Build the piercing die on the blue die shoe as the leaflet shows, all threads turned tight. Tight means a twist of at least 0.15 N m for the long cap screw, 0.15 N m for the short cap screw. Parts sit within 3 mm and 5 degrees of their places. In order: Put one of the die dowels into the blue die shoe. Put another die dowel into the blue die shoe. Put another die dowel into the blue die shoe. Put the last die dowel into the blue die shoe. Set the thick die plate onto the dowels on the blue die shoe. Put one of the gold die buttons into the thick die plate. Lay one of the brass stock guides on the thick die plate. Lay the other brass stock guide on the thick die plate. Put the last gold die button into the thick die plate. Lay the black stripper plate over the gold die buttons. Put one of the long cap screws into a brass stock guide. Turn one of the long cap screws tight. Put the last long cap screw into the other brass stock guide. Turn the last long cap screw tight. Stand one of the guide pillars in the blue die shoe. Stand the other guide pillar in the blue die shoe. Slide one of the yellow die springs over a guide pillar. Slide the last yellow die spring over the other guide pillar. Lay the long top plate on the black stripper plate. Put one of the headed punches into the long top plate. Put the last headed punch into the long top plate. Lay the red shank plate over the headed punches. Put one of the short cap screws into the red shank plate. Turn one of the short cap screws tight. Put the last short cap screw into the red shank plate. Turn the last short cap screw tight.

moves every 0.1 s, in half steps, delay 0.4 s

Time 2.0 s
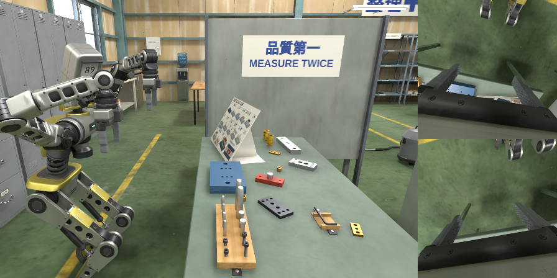C516 R417572466500600500501500600110e353540444 L436555551500600500501500600110e390517603

hold
B503500496
B511500485
B521499471
R502502499 L503502498 B531499457
R500502497 B539498445
B545498436
R499500498 B549497431
L499500499 B550497429
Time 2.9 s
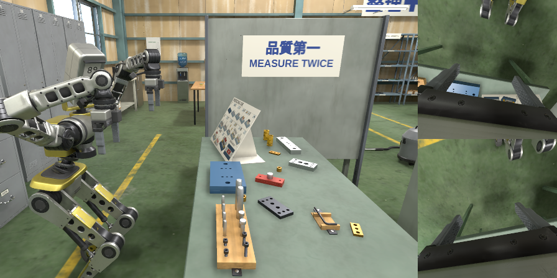C516 R417572459500600500509500600110e351540442 L443555543500600500509500600110e401517598

B549496430
L498500499 B547497433
B542497440
B535498450
R500500500 B526499463
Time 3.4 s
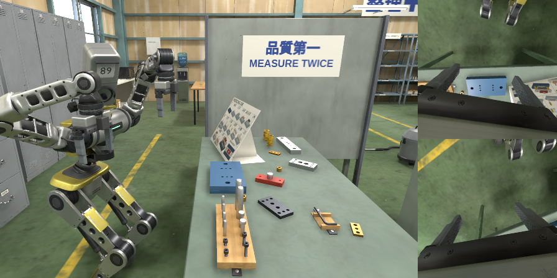C516 R413572438500600500534500594110e345541439 L460555512500600500534500594110e434518577

B516500477
L501498503 B507500491
R501498503 L500498504 B508500504
L501500503 B519500516
B534501527
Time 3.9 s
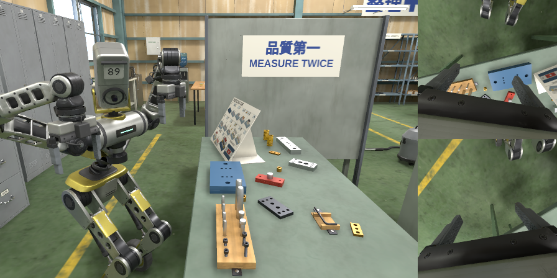C516 R409572425500600500550500587110e341540438 L467555489500600500550500587110e452518558

B546502536
B555502542
R503500499 L502500501 B559502545
B559502545
R502500501 B555502543
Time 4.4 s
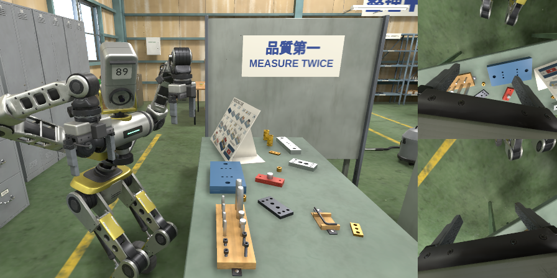C516 R429572421500600500543500590110e362540428 L483555490501600500543500590110e464517557

B548502538
B538502530
B526501520
R494498500 B511500509
L496498499
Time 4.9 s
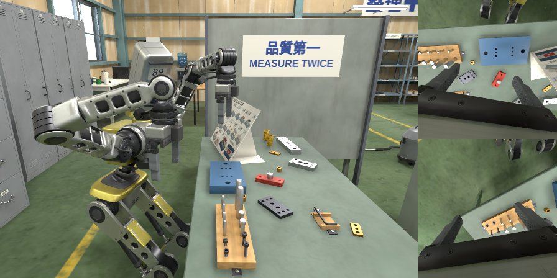C516 R482572417500600500527500596110e410540413 L523555494500600500527500596110e489517556

hold
hold
hold
hold
L512504516500480503500e513502515
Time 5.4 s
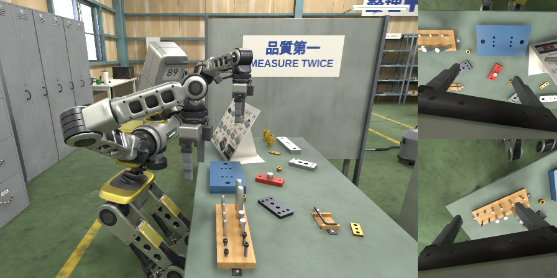C516 R488571417500600500524500597110e421540411 L527555495500600500524500597110e495517557

L527506536502458504500e523504529
L536508546500448506500e519502533
L538510548499442507500e514500535
L539510549499440507500e523504540
L541510551499440507500e526506543
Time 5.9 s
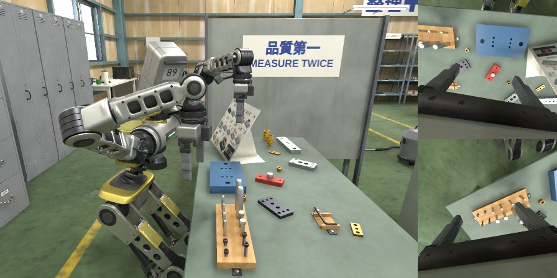C516 R489572417500600500524500597110e421540411 L531556499499600500509500600110e497518560

L542510549497440506500e525508544
L540510548499438504500e522508544
L539510549497438506500e522512547
L542510549496440504500e519512547
L542510549494440503500e518514549
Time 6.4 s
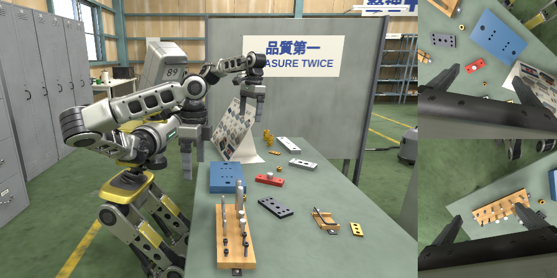C516 R489572417500600500524500597110e421540411 L542558512493600496454500589110e503519571

L540510548494440503500e514512548
L538510551494440503500e511514550
L534512552494440503500e510516558
L525516555496440502500e504516566
L517518559494438500500e498516574
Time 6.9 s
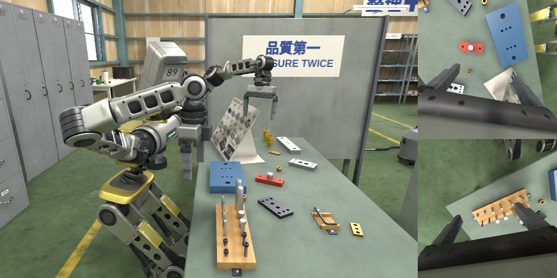C516 R489572417500600500524500597110e421540411 L553561526493599488412500548110e509522584

L507520561493438499500e491518581
L497520560493440499500e484520580
L487522559494440500500e480522579
L480524555496438499500e477528579
L477522555494438497500e475530575
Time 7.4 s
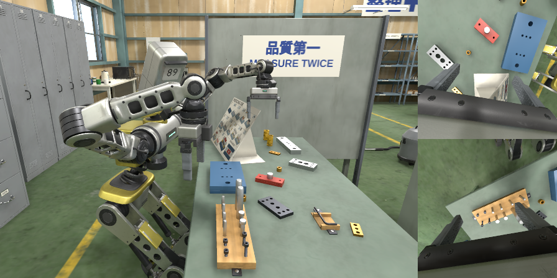C516 R489572417500600500524500597110e421540411 L559566541502598480400500492110e509527603

L476522556494440497500e475534569
L478522553496444496500e476534559
L480522549497448497500e480536549
L483516539499456499500e483528536
L487512529499466499500e487522526
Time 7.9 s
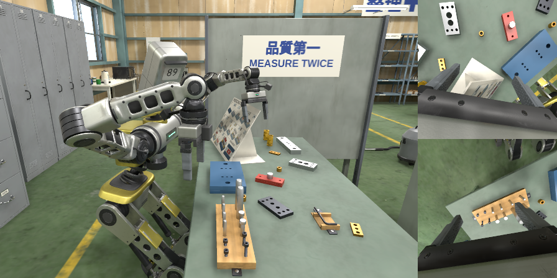C516 R489572417500600500524500597110e421540411 L554572557516596479421500438110e503535624

L492508517499482499500
hold
hold
hold
hold
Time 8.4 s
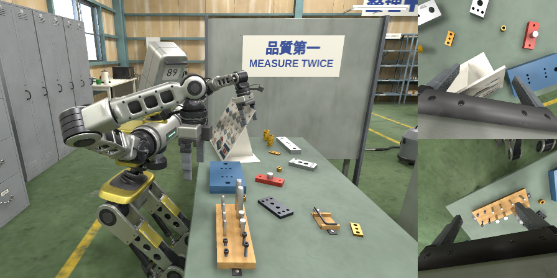C516 R489572417500600500524500597110e421540411 L550576566526595484448500415110e498542634

R499500499
R496502496501502499500
R491504495501504499500
R490504493504506498500e486506498
R488506492504506498500e483508498
R485508489506506497500e481516497
R484510488507508495500e477520495
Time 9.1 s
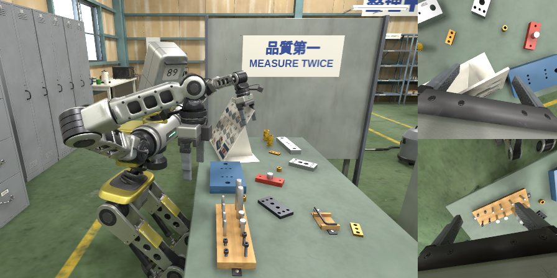C516 R488572416501600501525499597110e420542410 L550576566525595484448500415110e498542634

R483512489508510497500e478522494
R483516492508510497500e480526492
R483518492510508495500e478532491 L500500500
R486520495511508497500e481534491
R489524498513506495500e484536491
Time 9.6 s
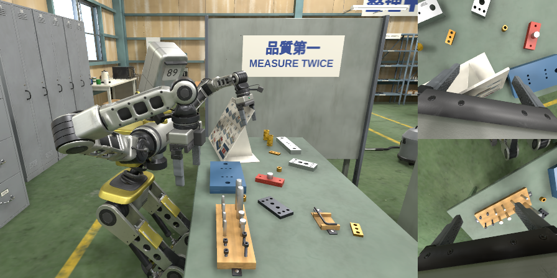C516 R484574414504600506532493595110e414546409 L550576566525595484448500415110e498542634

R492526500513506495500e487540491
R495526506514504497500e491542489
R498528511514502497500e497544489
R504528517514500497500e502544489
R509526519514498497500e511544488
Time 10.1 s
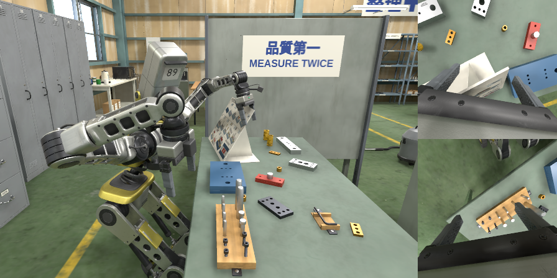C516 R480580412509598516538482591110e409556406 L550576566525595484448500415110e498542634

R514524526513496498500e516542488
R517522532513492498500e523542486
R520518534510490498500e531536487
R524514539507490498500e532530489
R525512541506488500500e538526491
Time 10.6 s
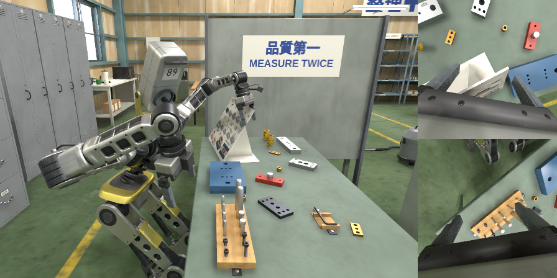C516 R481587417513595529538468587110e410568403 L550576566525595484448500415110e498542634

R525508544504486498500e542522492
R525504544501484499500e544510494 Le499498499
R523500546497484500500e547504496
R525494550494484500500e552494496 Le500502500
R521494546492484500500e547486499
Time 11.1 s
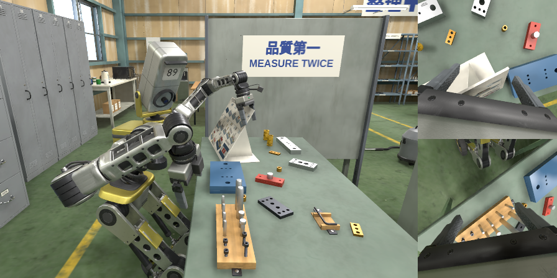C516 R488591427510592537528461588110e420577400 L550576566525595484448500415110e498542634

R513494539492486500500e541482500 Le500498500
R513492536489486501500e538478502
R511490532486488501500e537472504
R508490529486490501500e533470506
R504492525486492501500e524468506
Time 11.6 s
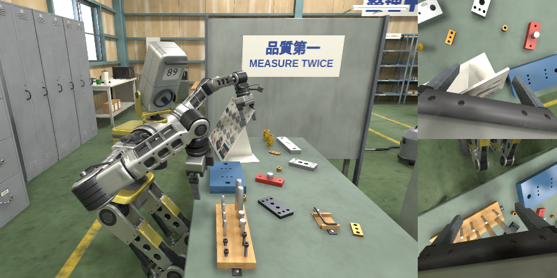C516 R493591439505594534515466593110e433575399 L550576566525595484448500415110e498541634

R502492521485494502500e523466507
R504492517483494501500e520466508
R502492513484496499500e516468509
R499492510486496501500e512470508
R499494507486496501500e512474508
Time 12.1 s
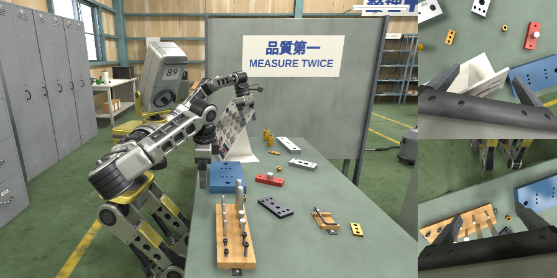C516 R496588447501598521506479598110e442566401 L550576566525595484448500415110e498542634

R500494506489498501500e505474507
R500494503490500499500
R499494501492500500500e502478507
R499498501494500500500
R499498501496500499500
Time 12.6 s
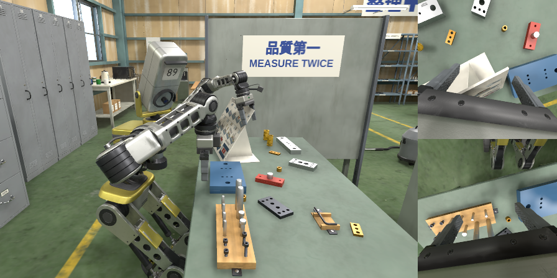C516 R496587450500600507502493600110e445558403 L550576566525595484448500415110e498542634

hold
hold
R500500500499500501500
hold
hold
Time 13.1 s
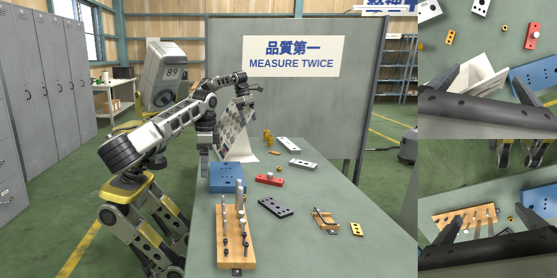C516 R496585451500600501503499600110e445555404 L550576566525595484448500415110e498542634

R514516497500500500460
R528534493500500500460
R536546490500500500460
R539550490500500500460
R541550491501500499462e514506502
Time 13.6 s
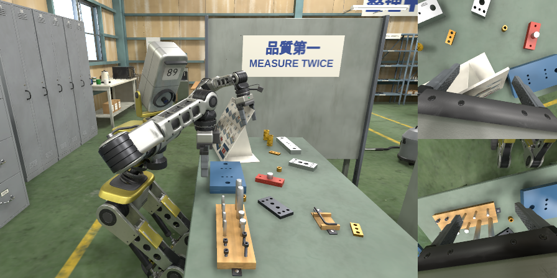C516 R496586451500600500503500600110e446555404 L550576566525595484448500415110e498542634

R536546493e514506502
R528534493
R521526495
R511514497
R504504498
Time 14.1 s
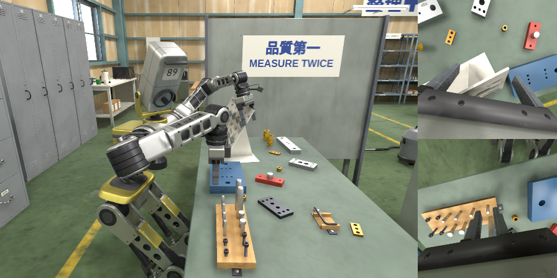C516 R506599448500600500503500600024e451558405 L550576566525595484448500415110e498542634

hold
R500500500
hold
hold
hold
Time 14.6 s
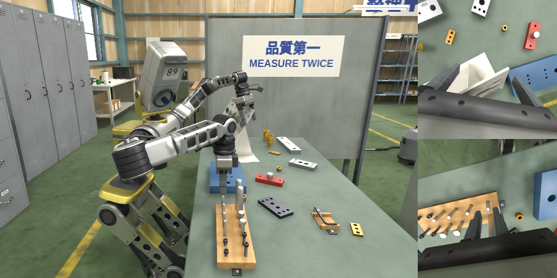C516 R510604447500600500502500600024e452559405 L550576566525595484448500415110e498542634

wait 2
R499516501
R500532500497500500500
R500536500
R501530501500500500500
R501524501
R500518500
R500510500
hold
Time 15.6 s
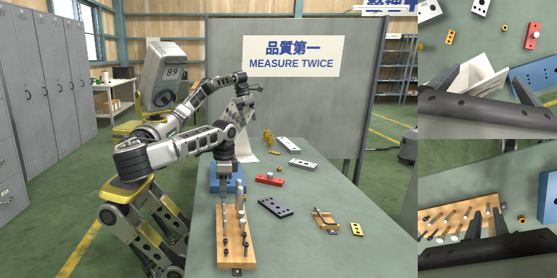C516 R510610447500600499502501600024e453561404 L550576566525595484448500415110e498542634

hold
R500500500500500500476
hold
hold
hold
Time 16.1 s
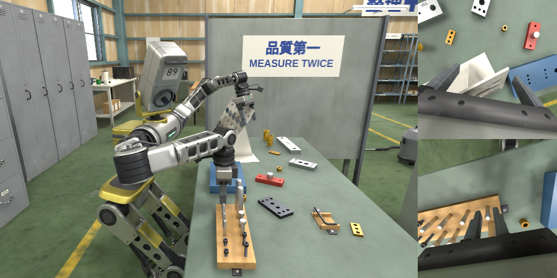C516 R510613447500600500503500600024e453562404 L550576566525595484448500415110e498542634

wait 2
R500492500
R500482500
R500470500
R502462504
R504468522
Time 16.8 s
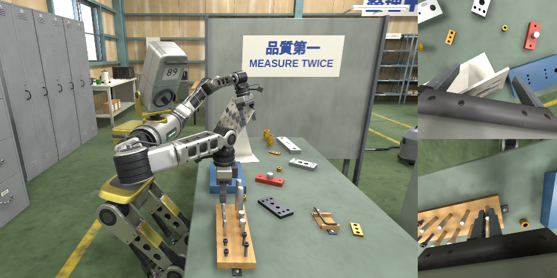C516 R510612447500600500503500600009e453562404 L550576566525595484448500415110e498542634

R506476546e529472518
R509478565
R512478576
R514480586
R516484593
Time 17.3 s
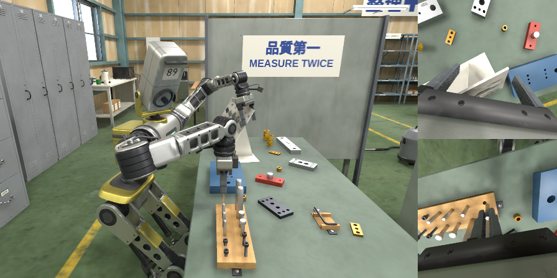C516 R511604452500600499503501600009e456558406 L550576566525595484448500415110e498542634

R516490598e562466557
R514496600e559468562
R516498598e558478564
R514500597503500500500e557484568
R516502596e551486571
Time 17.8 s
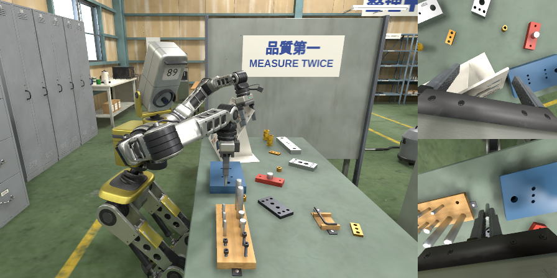C516 R515600476500600499503501600009e473549419 L550576566525595484448500415110e498542634

R516504593e546488574
R512508584
R512508573
R510508560
R508508551
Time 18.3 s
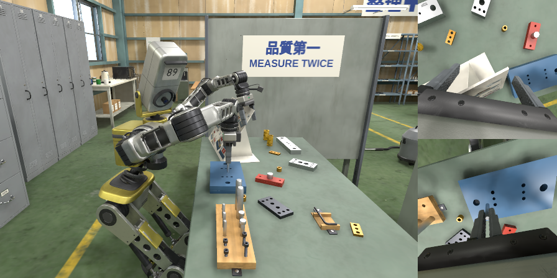C516 R519600503500600500503500600009e488544438 L550576566525595484448500415110e498542634

R506508541
R506506532
R504504525
R502504518
R502502510
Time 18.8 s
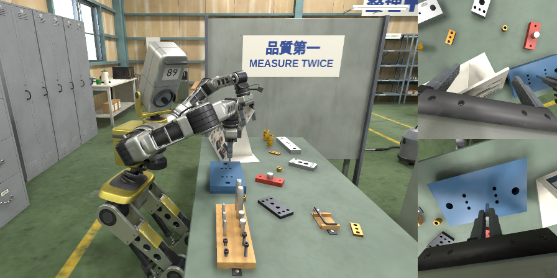C516 R522602519500600500503500600009e495545452 L550576566525595484448500415110e498542634

hold
hold
hold
R500502500
R501506499499500499500
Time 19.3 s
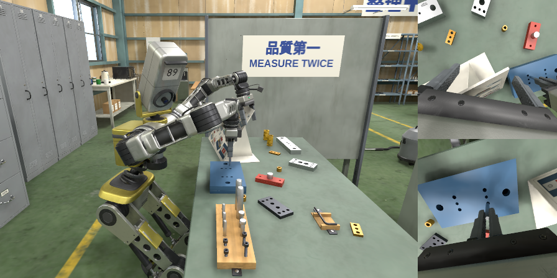C516 R523603524500600500503500600009e497545456 L550576566525595484448500415110e498542634

R503510500
R501512501
R501512501
R500510500
R500510500
R500512500
R500512500
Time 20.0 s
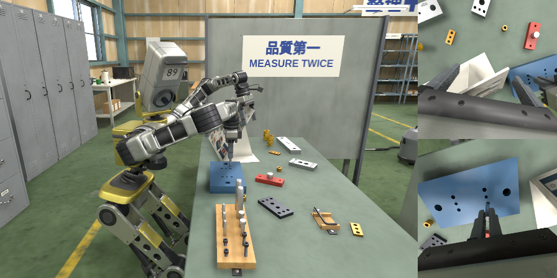C516 R523605524501600500503500600009e497546457 L550576566525595484448500415110e498542634

R501512499
R501510499499500499500e499496501
R500510500
R500512500
R501512499
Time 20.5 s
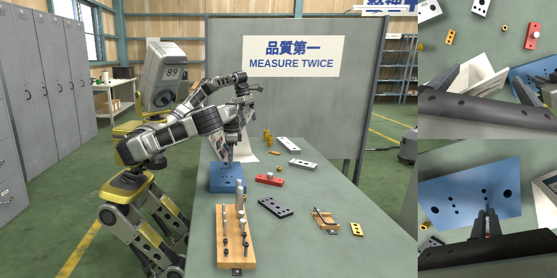C516 R523608524500600500503500600009e498548456 L550576566525595484448500415110e498542634

R501508499
hold
hold
R501502499500500500514
hold
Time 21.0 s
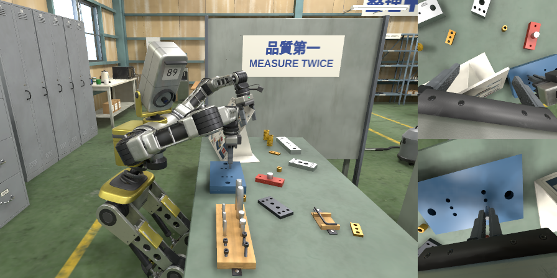C516 R523611524501600499503500600009e498548457 L550576566525595484448500415110e498542634

hold
R499500501
R499498501
R500488500
R500476500
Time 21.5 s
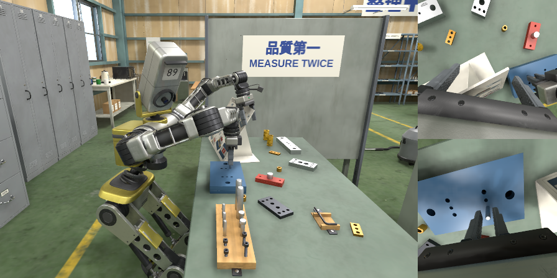C516 R523612523501600500503500600023e498548456 L550576566525595484448500415110e498542634

R500466500
R498462496
R496468475
R492476452
R491478432
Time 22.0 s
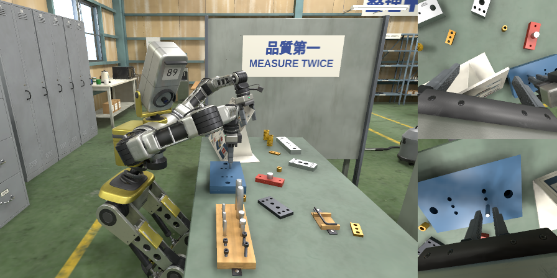C516 R523607524501600500503500600023e497546457 L550576566525595484448500415110e498542634

R489476420e464490429
R487478410e455492424
R486482403
R484488399
R485492397
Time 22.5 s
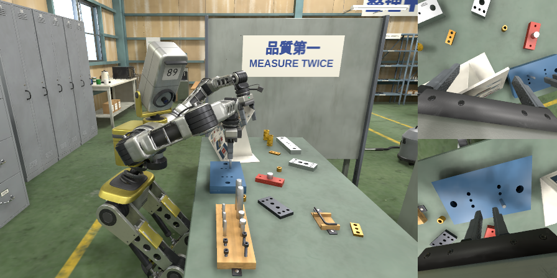C516 R521600509501600500503500600023e491544444 L550576566525595484448500415110e498542634

R485498397e440518429
R485500397e438520435
R485500397e436524439
R485504397e435526446
R486510400
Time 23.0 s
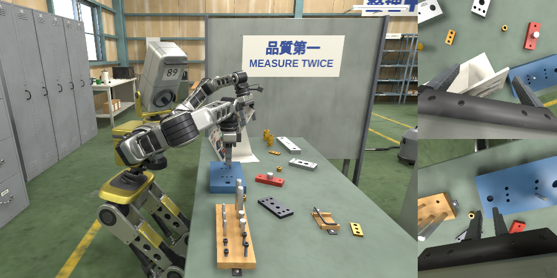C516 R517597482501600500503500600023e476547422 L550576566525595484448500415110e498542634

R487514404
R488518413
R489520423
R490520434
R490518445
